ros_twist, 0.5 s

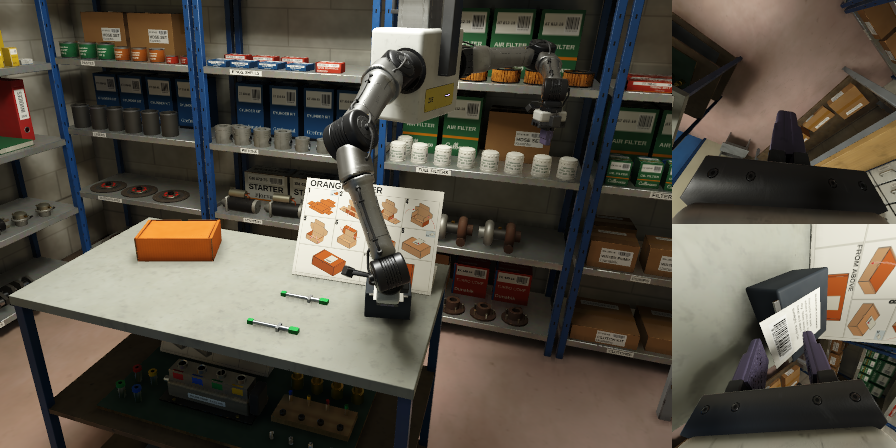R 258 -570 98, -34 62 -71, -34 62 71, 45. L 370 277 342, 0 0 -100, 71 71 0, 0. Base. Camera 803 -1570 759, -53 75 -39, 81 58 2

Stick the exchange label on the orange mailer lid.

right_twist: {linear: {x: -0.008, y: 0.012, z: -0.015}, angular: {x: 0.00, y: 0.00, z: 0.00}}
right_gripper: {position: 0.005}
left_twist: {linear: {x: 0.000, y: 0.000, z: 0.000}, angular: {x: 0.00, y: 0.00, z: 0.00}}
left_gripper: {position: 0.002}
cmd_vel: {linear: {x: 0.000, y: 0.000}, angular: {z: 0.000}}
